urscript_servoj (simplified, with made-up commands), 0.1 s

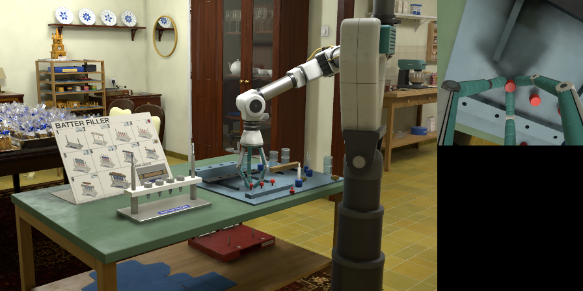R joints 76 62 -103 102 -103 67 -17, 436 -288 30, 0 0 -100, -49 -87 0, 13, tips 0 -13 199, 11 6 199, -11 7 199. Torso joints 460. Base. Camera -200 1322 507, 42 -89 -19, -90 -43 0
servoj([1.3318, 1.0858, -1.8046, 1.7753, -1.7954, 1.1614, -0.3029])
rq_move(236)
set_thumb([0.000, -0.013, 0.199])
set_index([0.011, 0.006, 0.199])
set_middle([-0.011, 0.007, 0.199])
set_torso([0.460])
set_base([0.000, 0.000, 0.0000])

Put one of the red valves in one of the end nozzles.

servoj([1.3385, 1.0885, -1.8013, 1.7823, -1.7919, 1.1705, -0.3012])
rq_move(254)
set_thumb([0.000, -0.006, 0.197])
set_index([0.002, 0.001, 0.196])
set_middle([-0.002, 0.001, 0.196])
set_base([0.000, 0.000, 0.0001])
